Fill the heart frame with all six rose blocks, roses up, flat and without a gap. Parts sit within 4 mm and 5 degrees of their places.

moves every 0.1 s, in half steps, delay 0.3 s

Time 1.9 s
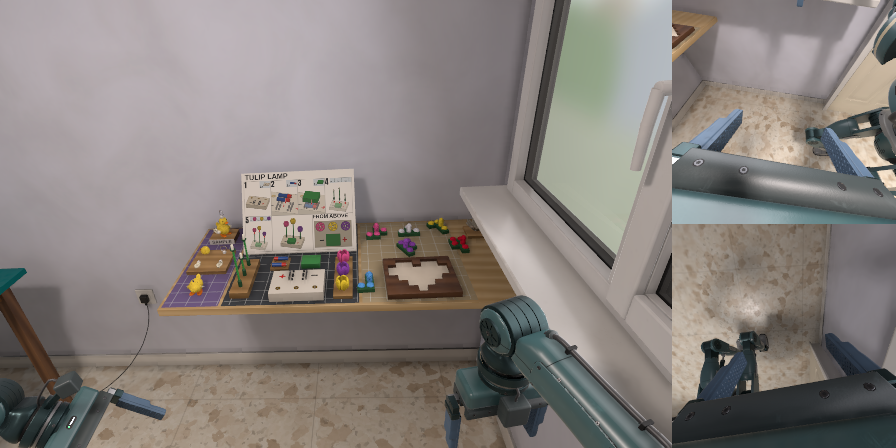C528 R550642342501600500599499515110e570599271 L422644340581559504497510401110e336655293

hold
R500496500 L500496500
R500484500e500484500 L500484500e500484500
R500470500e500468500 L500470500e500468500
R500456500e500456500 L500456500e500456500
R500448500e498452501 L500448500e501452502
R500444500e497450499 L500444500e502450504
R500452500e498454501 L500450500e501454502
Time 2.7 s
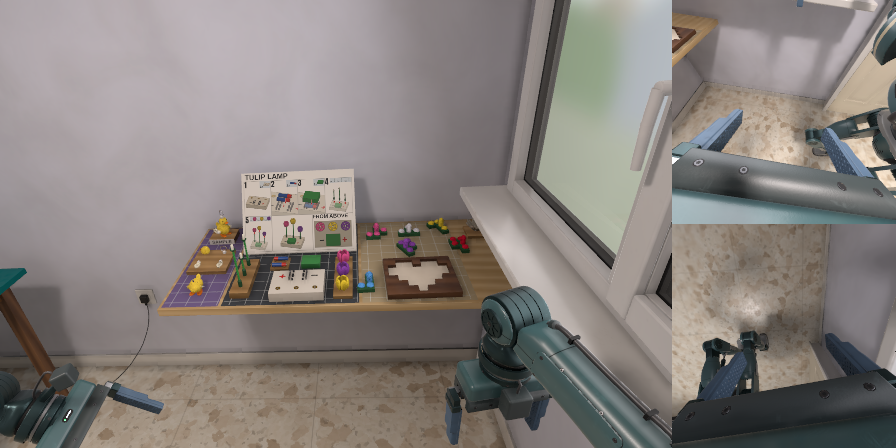C528 R550636342501600500599499515110e570594271 L422638340581559504497510401110e336649293

R500458500e500458500 L500458500e500456500
R500460500e500460500 L500460500e499458498
R500462500e500460500 L500462500e499460498
R500460500e500460500 L500460500e500462500
R500460500e500460500 L500462500e500462500
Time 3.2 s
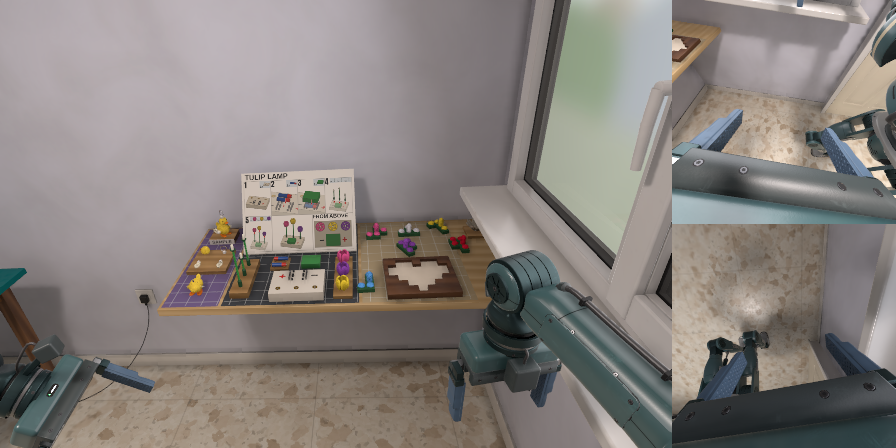C528 R550623342501600499599499515110e570582271 L422625340581559504497510401110e336637294

R500460500e500460500 L500460500e500460500
R500468500e503464501 L500468500e498464496
R500482500e504474500 L500480500e497474495
L500494500
hold
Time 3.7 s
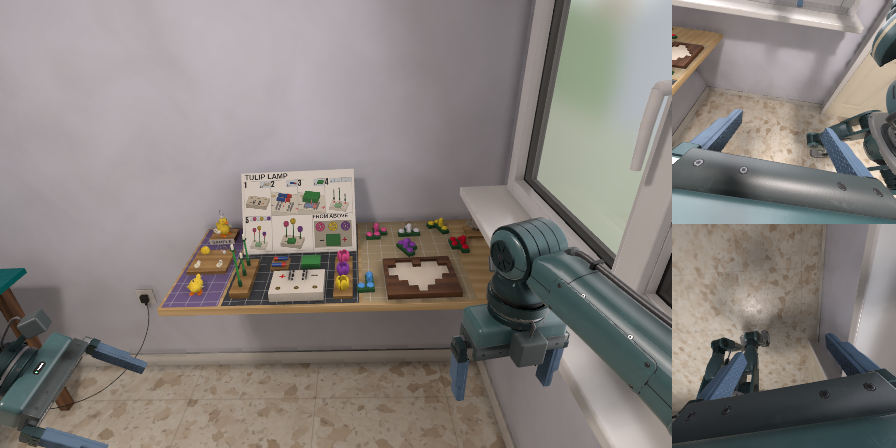C528 R550613342501600500599499515110e570571271 L422615340581559504497510401110e336627294

hold
hold
hold
B501501499
B505503494
B510505488
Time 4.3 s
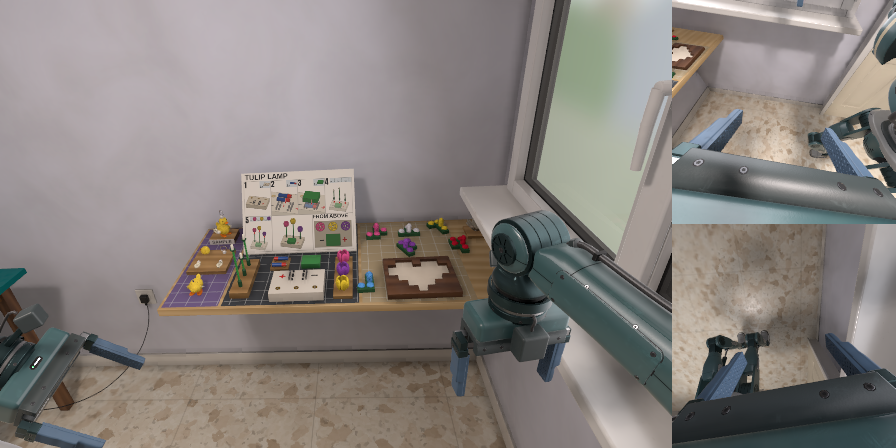C528 R550612342501600500599499515110e570570271 L422614340581559504497510401110e336625293

B515508481
B520511475
B526514468
B531517462
B536519457
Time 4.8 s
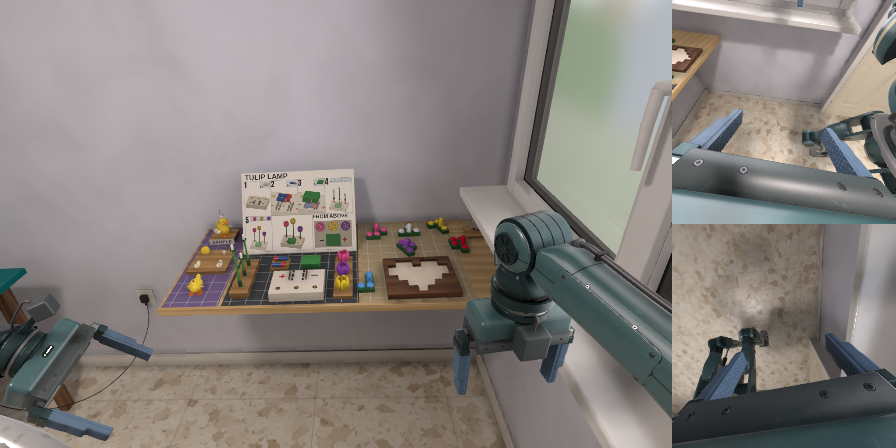C528 R551612342501600500600499510110e568570270 L423614347581559500492511401110e335625304

B540521452
B544523446
B548525441
B552527436
B556528432
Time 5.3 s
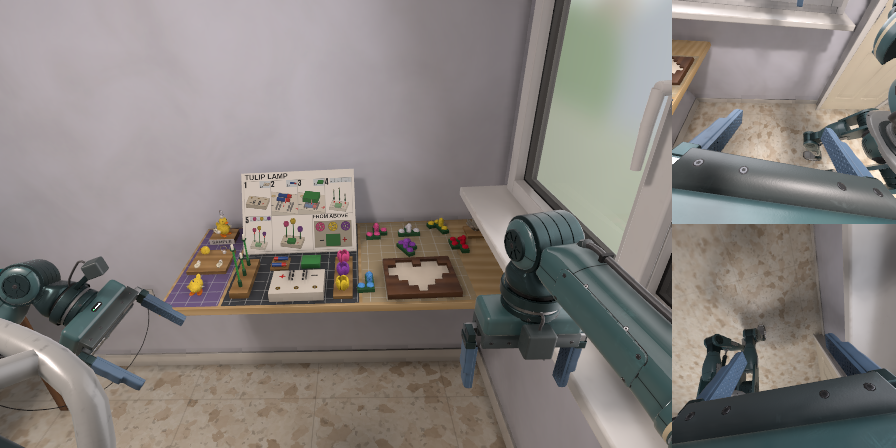C528 R555612342501600500600499493110e559570269 L429614368580559487476510403110e335625341

B559529429
B561530427
B563531424
B567532420
B567533419
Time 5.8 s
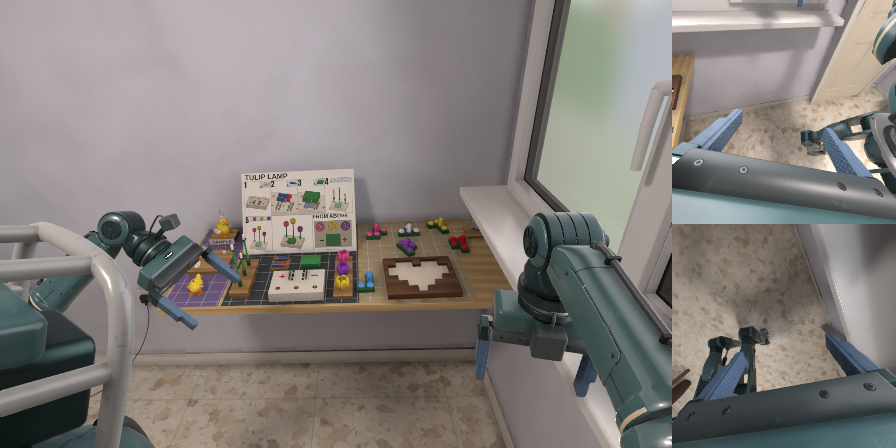C528 R560612341500600499595499469110e546570269 L444614398574559467453510412110e346625394

B569533418
B569533418
B569533417
B568533417
B568533418
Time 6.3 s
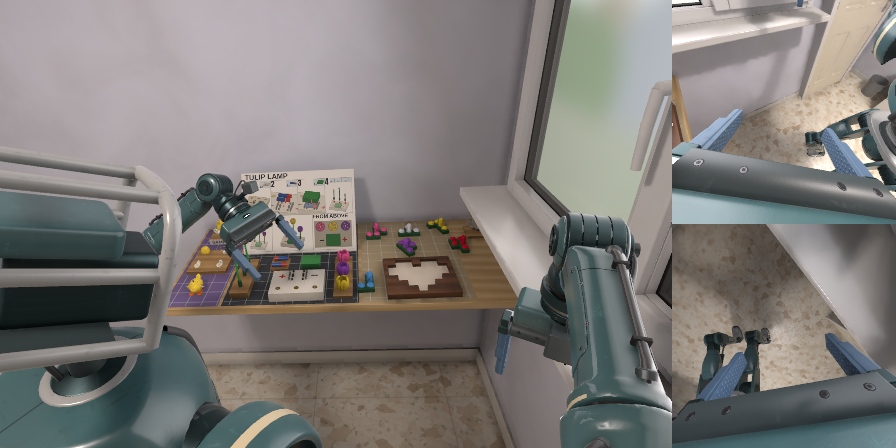C528 R565612339500600499582499442110e531570274 L472614427561559447429510430110e377625452

B566532421
B565532422
B562531425
B559530428
B557528431
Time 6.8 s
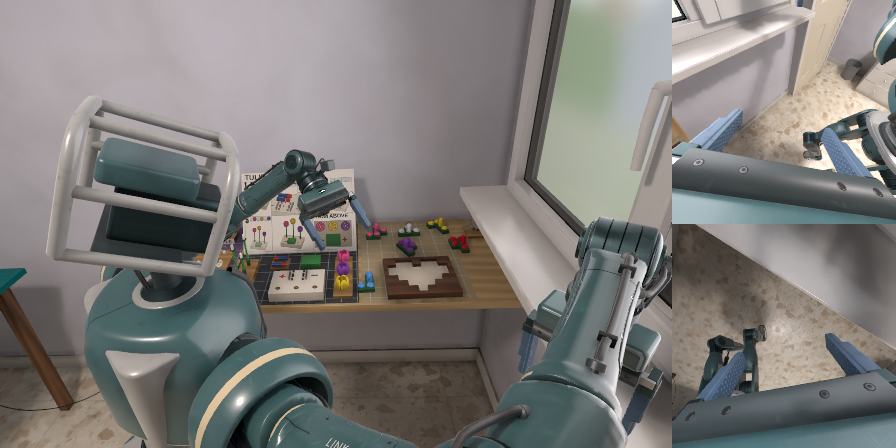C528 R570612335500600499561499421110e518570282 L506614446543559431412510454110e423625498

B554527435
B550525440
B546524444
B541522449
B537520455
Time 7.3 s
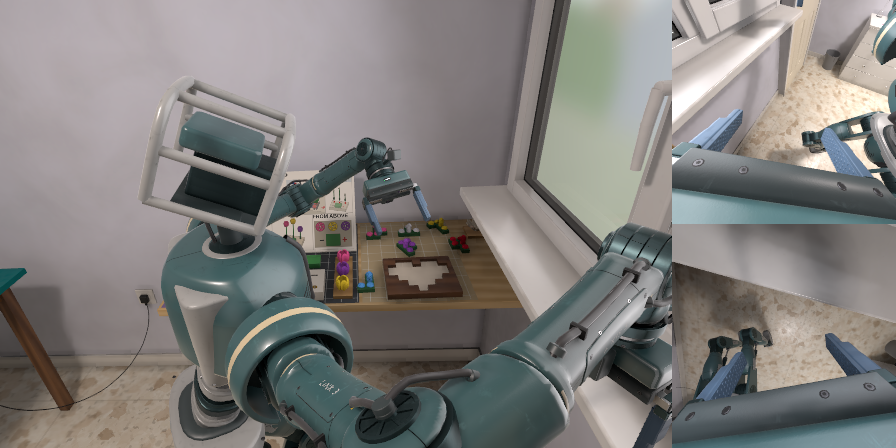C528 R573612331500600499540499408110e510570292 L539614454525559423403510477110e471625525

B532517460
B527514466
B522512472
B517510479
B512507485
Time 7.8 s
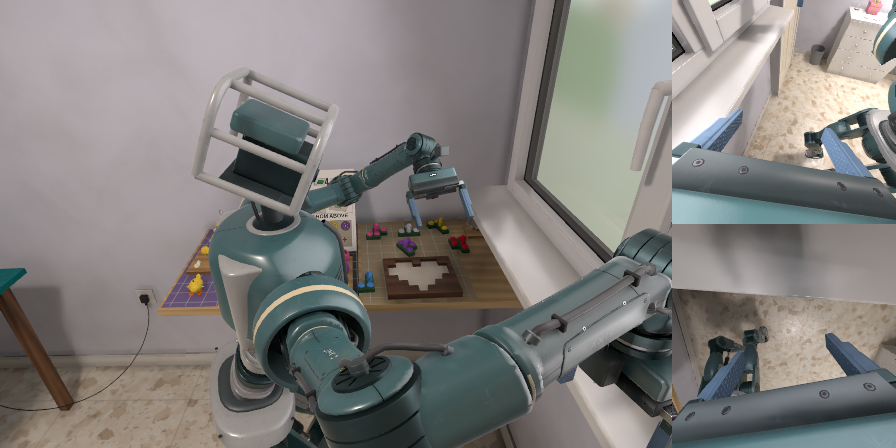C528 R574612327500600499524499403110e506570300 L560614455512559420401510493110e505625535

B507504492
hold
hold
hold
hold
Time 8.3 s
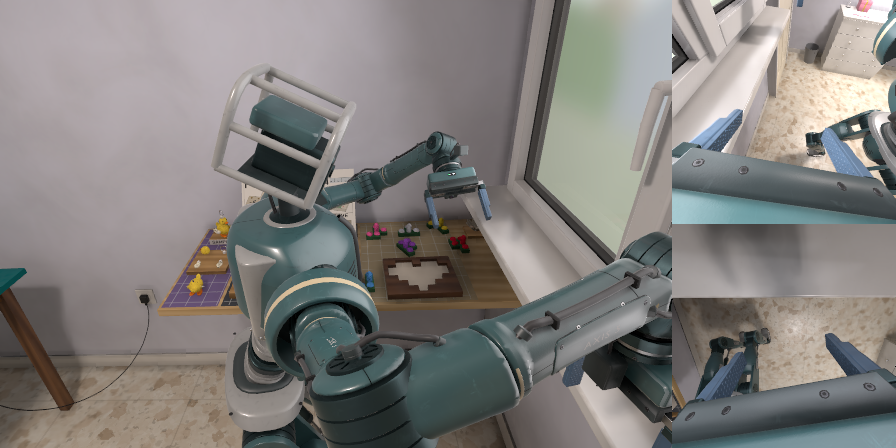C528 R575612326500600499520499402110e505570302 L567614454508559420401510498110e515625538

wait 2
L503500505499498498500
L509498513496494493500
L516498526493492488500
L522498538492488481500
L530496552494482476500
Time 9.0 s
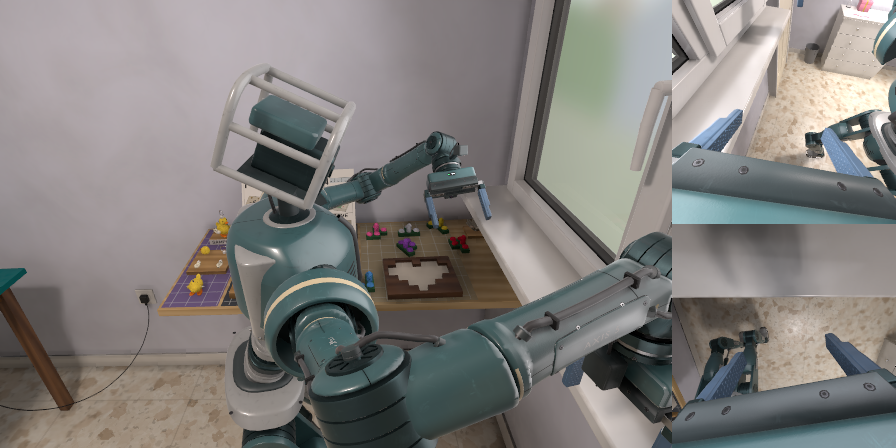C528 R575612326500600499520499402110e505570302 L567614455510558419401512496110e514626539

L532494565494478471500
L533492580497474463500
L533492593501472459500
L529486607507470453500
L523480617516468449500
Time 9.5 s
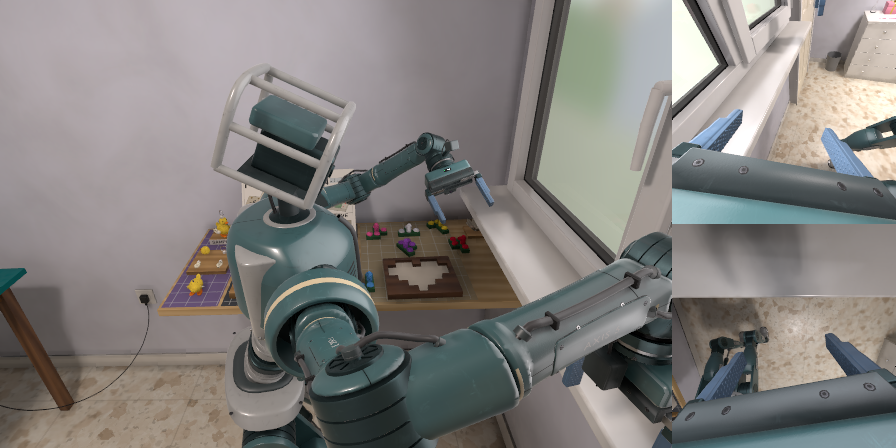C528 R575612326500600499520499402110e505570302 L574613468533549419407531481110e501629546

L514474621526466446500
L502464621537466442500
L492452613548470441500e402462520
L482440595558476442500
L481436576566478445500
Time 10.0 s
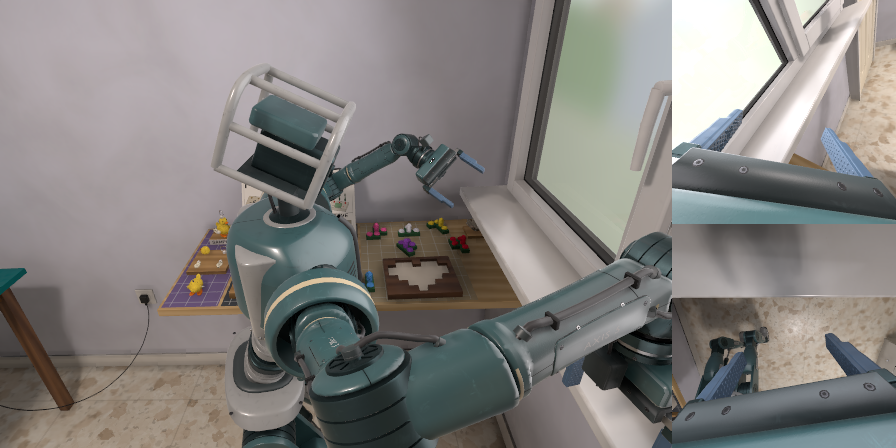C528 R575612326500600499520499402110e505570302 L580608497573534440439572466110e476627554

L494452566570478452500
L508474562568478462500
L511486555567482469500
L505486540568488471500
L500486525571494472500e471446493
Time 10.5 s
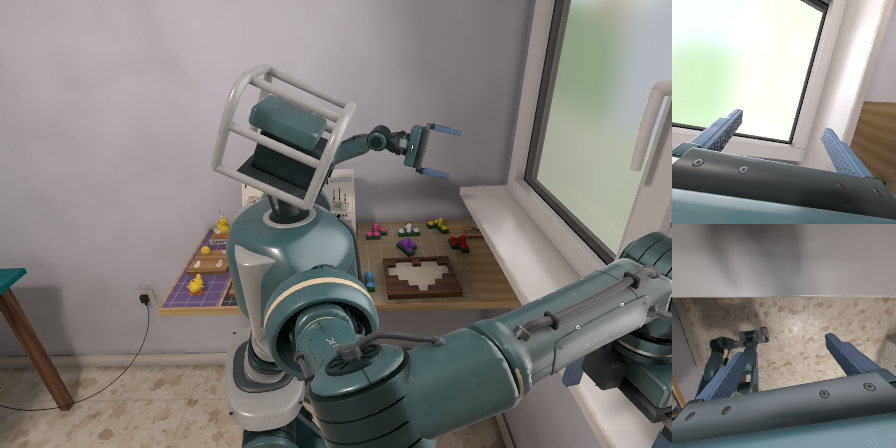C528 R574612326500600499520499402110e505570302 L577595520595516473486599509110e457611556

L497486511573500475500e474432489
L494490497572506482500e478424484
L492496484572512487500e479424482
L489508474569516493500
L489520467564520498500
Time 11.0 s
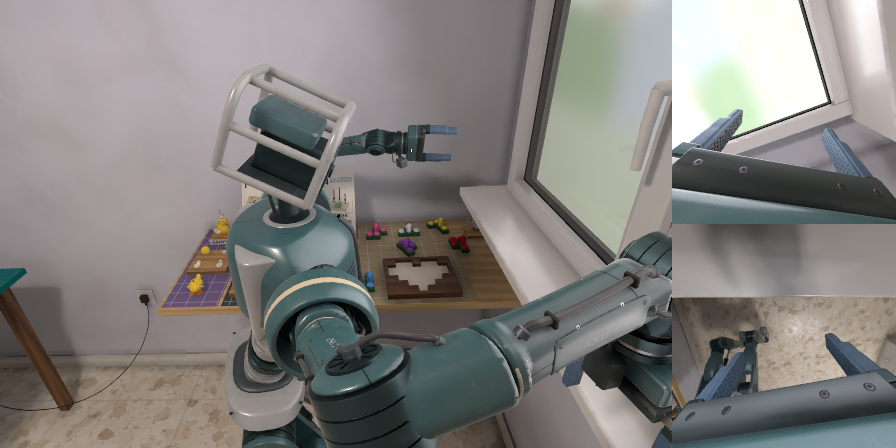C528 R575612326500600499520499402110e505570302 L578591527599503484508574566110e451596553

L489528465560522502500
L489534465555524505500e503440476
L488538468545524508500e505452479
L487540475539520509500e506460481
L488534481531518508500e507464483
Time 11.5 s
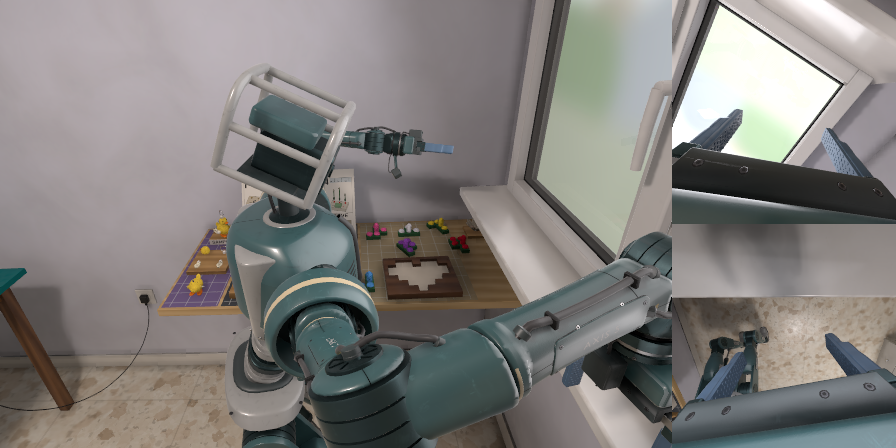C528 R575612326500600499520499402110e505570302 L575595520595513472525525594110e449579548

L490528485524514508500e506472486
L493520490517510507500e504482491
L495512494511506503500e502490495
hold
hold
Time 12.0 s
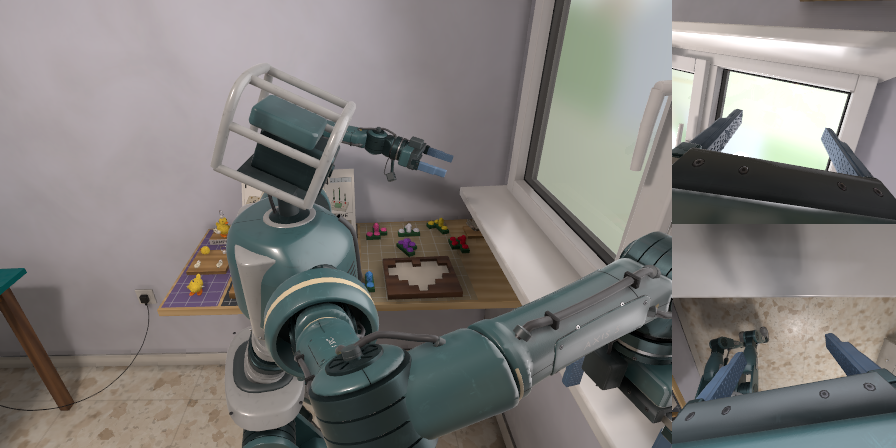C528 R575612326500600499520499402110e505570302 L572604514588529462540499592110e451571544

L500500500
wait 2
L501502502503500501500
L501508506507504501500
L502518512515508503500
L500532522522512507500e513498502
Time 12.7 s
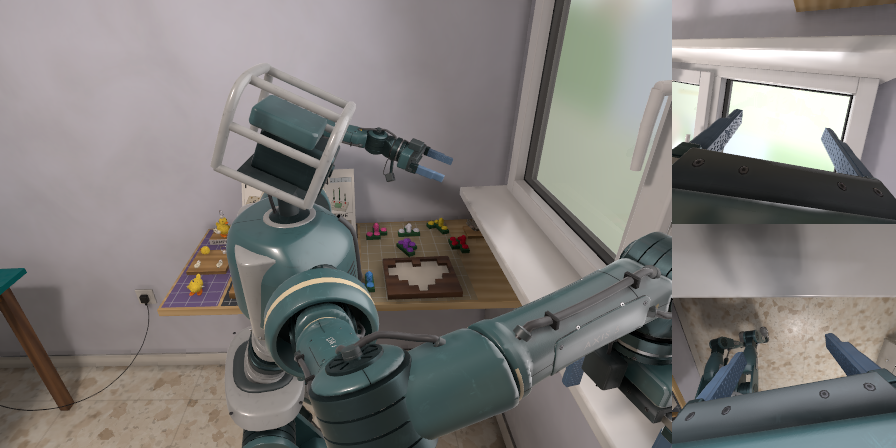C528 R575612326500600499520499402110e505570302 L571605514587531462541496591110e451570543

L498544530530516509500e517500502
L495560541536518513500e522498502
L489572553543520518500e525494500
L482586568549524524500e530494502
L469596584553524531500e532496501
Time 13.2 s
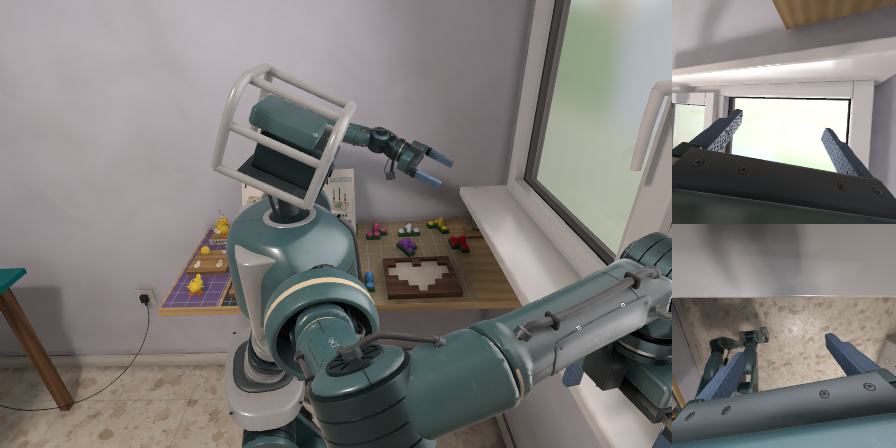C528 R575612326500600499520499402110e505570302 L571613519581543460551482584110e455569544

L459598598554522537500e534496500
L447596614556522543500e537496501
L435588627557520549500e537498501
L426574634555516553500e536498499
L420558635552512552500e534500500
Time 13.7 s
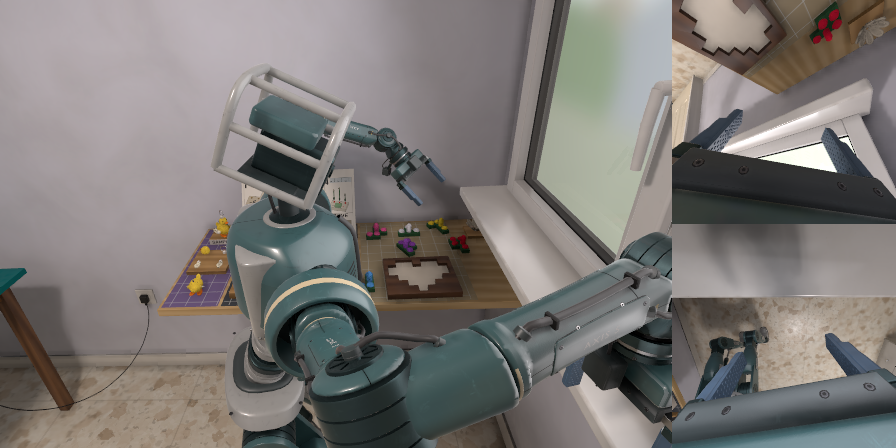C528 R575612326500600499520499402110e505570302 L564636540557577472574466558110e463569544

L417540630549508551500e531500499
L424522617543504547500e529502499
L432508603538502541500e527502499
L444498583531502533500e521502500
L457494561525500525500e515500499
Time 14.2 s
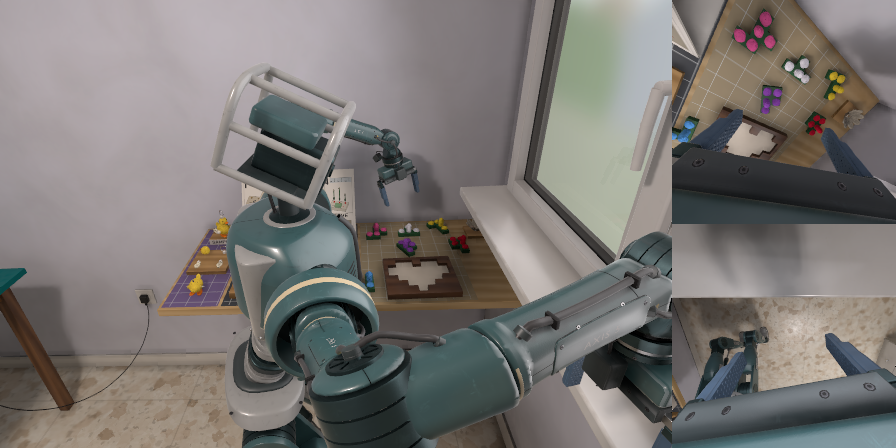C528 R575612326500600499520499402110e505570302 L543652574514599509593484534110e471570545

L473494539516500517500e511502499
L487496518506500508500
hold
hold
hold
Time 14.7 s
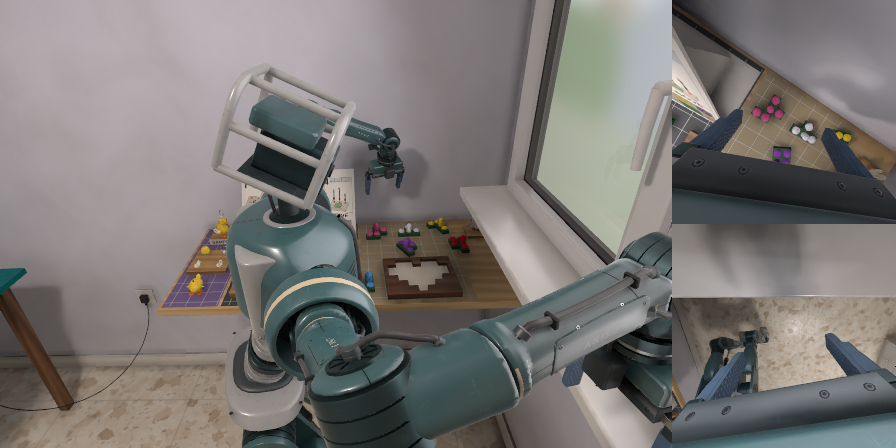C528 R575612326500600499520499402110e505570302 L532652592490595531595500531110e475571545

hold
L502504499500500500460
L500518500500500500460
L500538500500500500460
L499558498500500500460
L499570498500500500460
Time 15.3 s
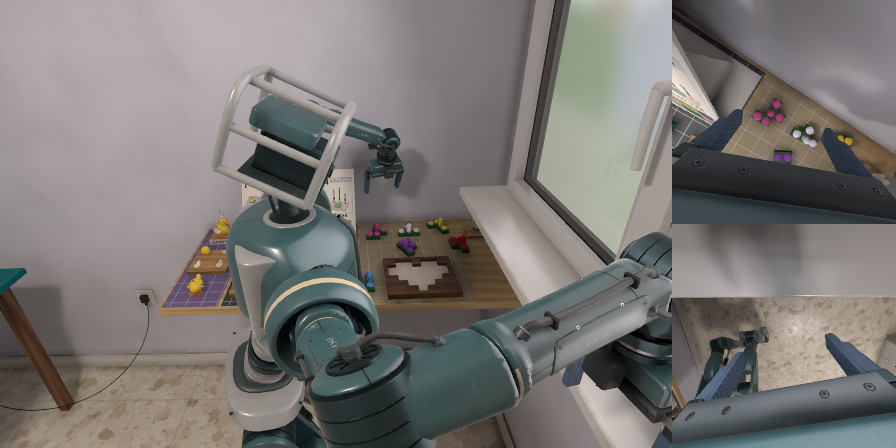C528 R575612326500600499520499402110e505570302 L532653592490595531595500531100e475571545

L500564500500500500460
L500548500500500500467
L500526500
hold
hold
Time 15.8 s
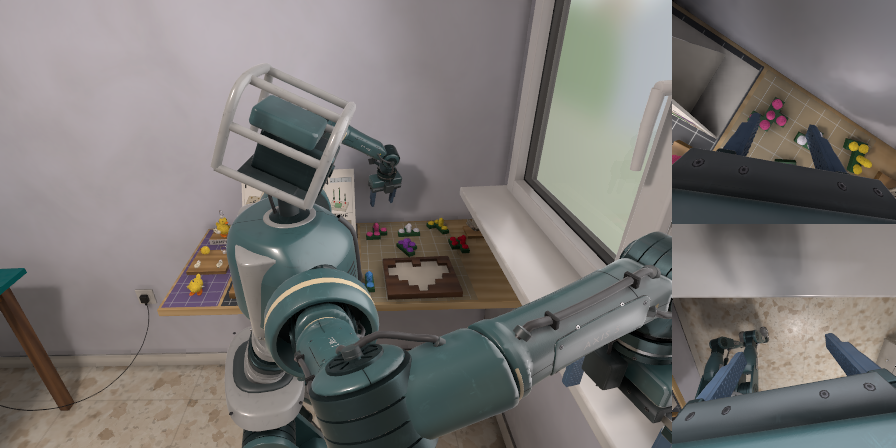C528 R575612326500600499520499402110e505570302 L531668592489595531595500532055e479577547

hold
hold
L496516497505484502500
L492532493511466503500
L486542491515448508500
L485546492516438510500
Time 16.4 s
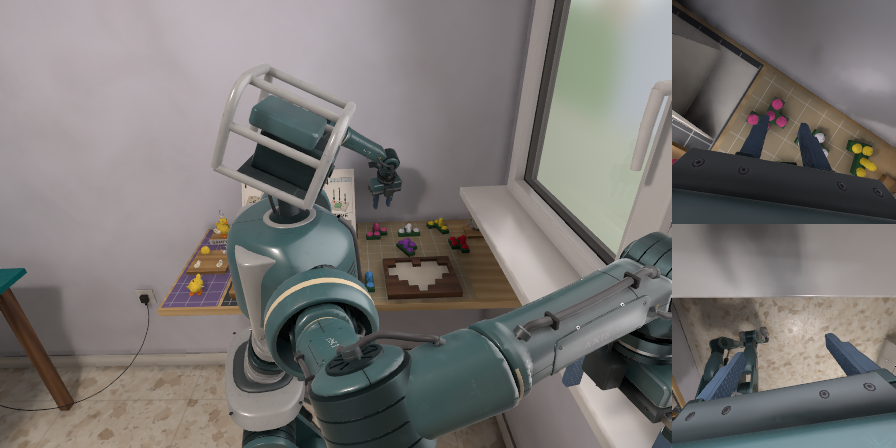C528 R575612326500600499520499402110e505570302 L531670592489594531595500533040e481577547

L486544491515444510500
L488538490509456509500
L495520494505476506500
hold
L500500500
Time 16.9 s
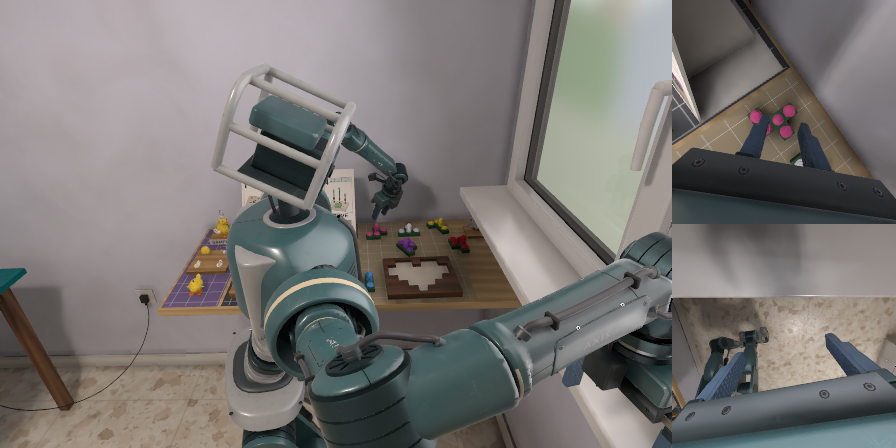C528 R575612326500600499520499402110e505570302 L528681589467588533570500571040e498583544

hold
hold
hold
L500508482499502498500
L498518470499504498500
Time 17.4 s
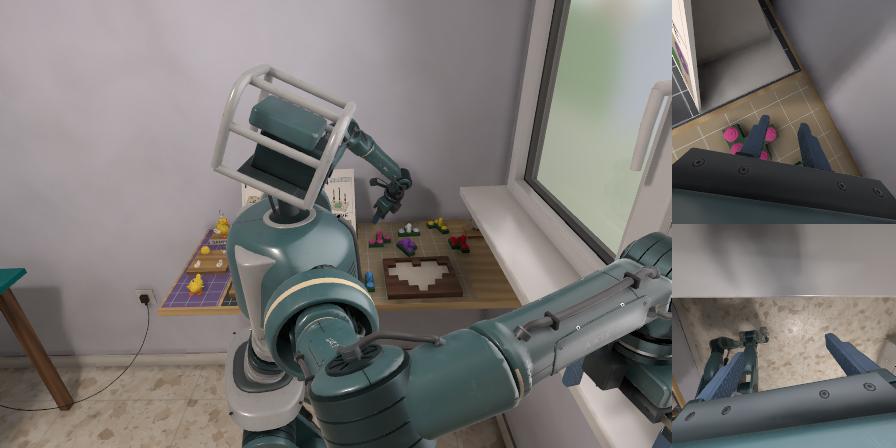C528 R575612326500600499520499402110e505570302 L527682589463587532565500576040e500584544

L495532478
L495540496500502500489
L496532502
L496518502
hold
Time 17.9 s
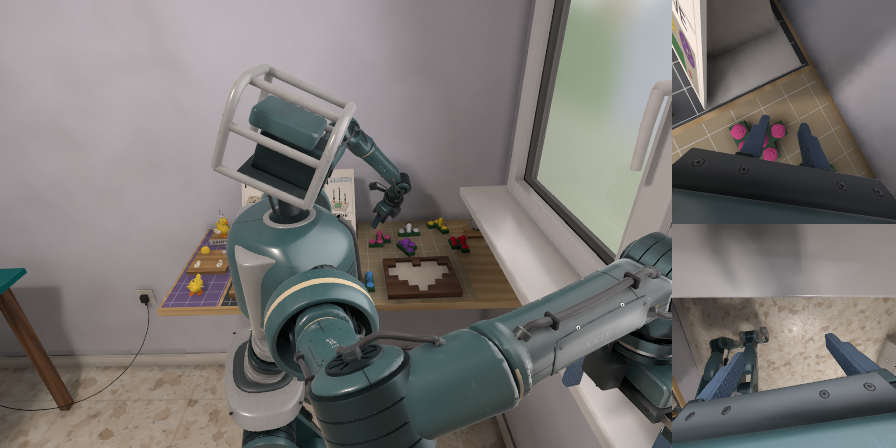C528 R574612326500600499520499402110e505570302 L526687585464587532566500575040e501585543

hold
L500500500500500500484
hold
hold
hold
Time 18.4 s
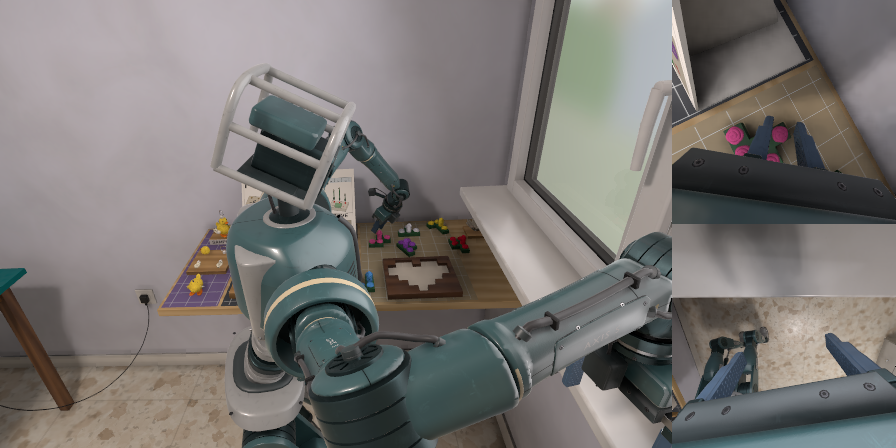C528 R575612326500600499520499402110e505570302 L526690585464588533567500575025e502586544

hold
hold
L500502500500500500527
hold
hold
hold
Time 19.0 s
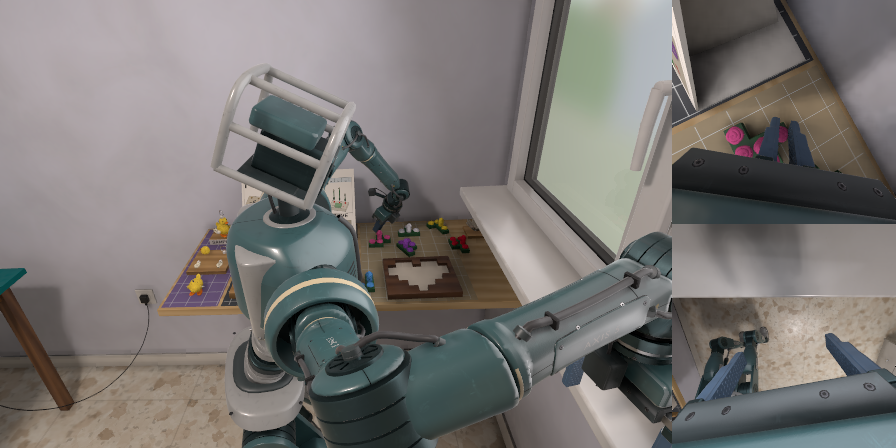C528 R575612326500600499520499402110e505570302 L526691585464588533567500575019e502586544

hold
hold
L502490499
L505472497
L509458486
L511456469e486468494
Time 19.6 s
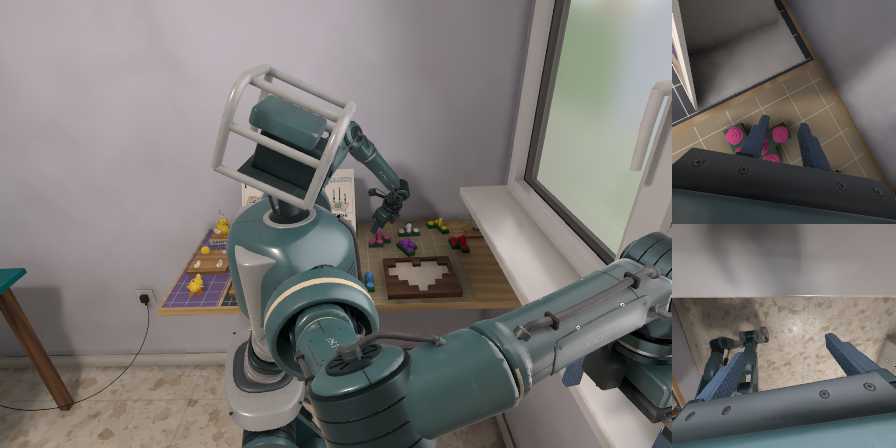C528 R575612326500600499520499402110e505570302 L526691585464588533567500575040e502586543

L509476457498502501500e482482500
L505504454498504501500e493498504
L500528466e507510501
L496540488e514520501
L494538501500500500492e511522503
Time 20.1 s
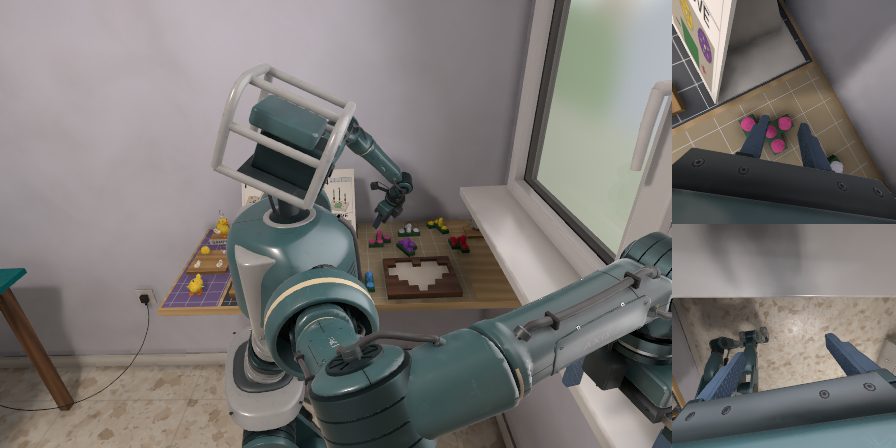C528 R574613326500600499520499402110e505570302 L528683578464588532567500574040e499581543

L497522504
L499508503
L500502500
hold
hold
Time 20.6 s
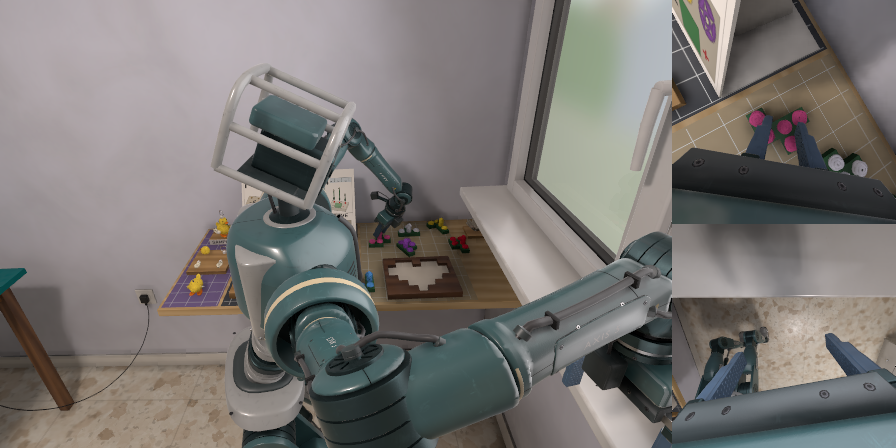C528 R575612326500600499520499402110e505570302 L527690576465588533568500573032e501584543

hold
hold
hold
L500500500500500500481
hold
L501502502
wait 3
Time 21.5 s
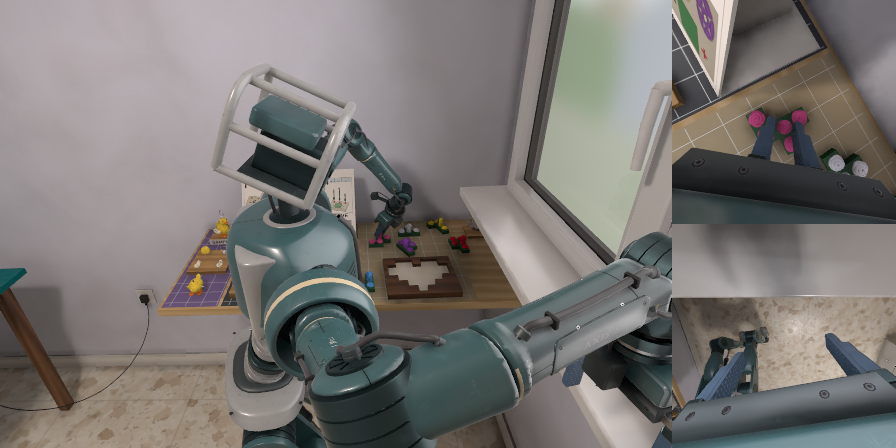C528 R575612326500600499520499402110e505570302 L527690576465588533568500573018e501585543

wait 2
L501480497
L504454495
L511424490500502500500
L518408479500508500500
L530408457500532500500e460448489
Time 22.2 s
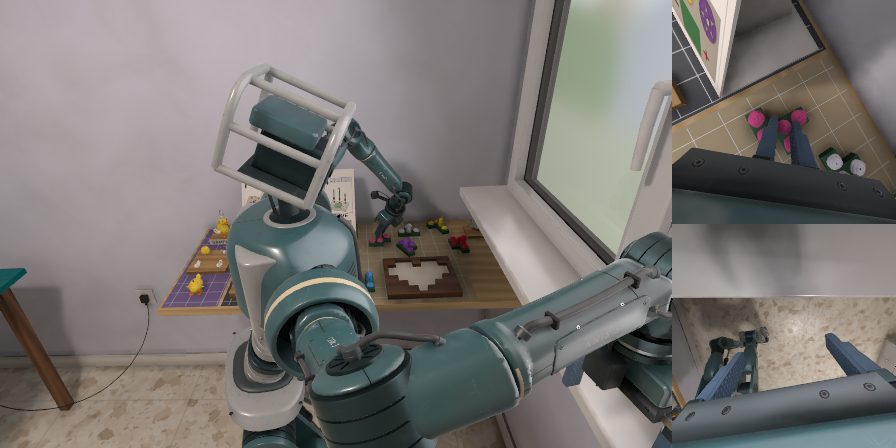C528 R575612326500600499520499402110e505570302 L528686576465588533568500573018e500582543

L538422435501556502500e452462498
L545452413503572501500e466476500
L549478400500578500500e481492503
L552494389500582500500e499498498
L550500385500582500500e506510503
